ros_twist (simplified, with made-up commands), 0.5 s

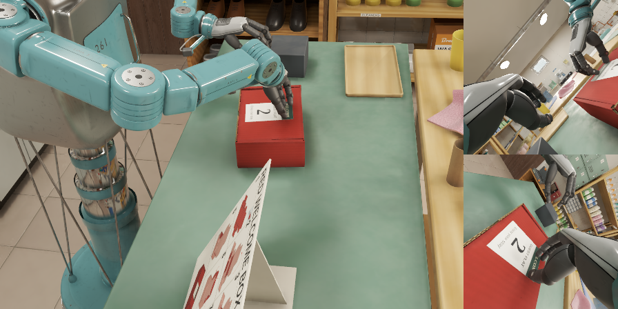R 534 33 951, 27 7 -96, -10 99 5, 31, tips 15 24 124, 21 70 125, 4 70 125. L 439 212 1001, 72 5 -70, -70 11 -71, 26, tips 15 -26 124, 21 -68 125, 4 -68 125. Base. Camera 752 -1055 1690, -25 75 -62, 96 26 -7

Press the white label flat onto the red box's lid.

right_twist: {linear: {x: -0.022, y: 0.004, z: 0.016}, angular: {x: 0.00, y: 0.00, z: 0.16}}
right_gripper: {position: 0.031}
right_thumb: {thumb_x: 0.000, thumb_y: 0.000, thumb_z: 0.000}
right_index: {index_x: 0.000, index_y: 0.000, index_z: 0.000}
right_middle: {middle_x: 0.000, middle_y: 0.000, middle_z: 0.000}
left_twist: {linear: {x: 0.000, y: 0.000, z: 0.000}, angular: {x: 0.00, y: 0.00, z: 0.00}}
left_gripper: {position: 0.027}
left_thumb: {thumb_x: 0.000, thumb_y: 0.000, thumb_z: 0.000}
left_index: {index_x: 0.000, index_y: 0.000, index_z: 0.000}
left_middle: {middle_x: 0.000, middle_y: 0.000, middle_z: 0.000}
cmd_vel: {linear: {x: 0.000, y: 0.000}, angular: {z: 0.000}}
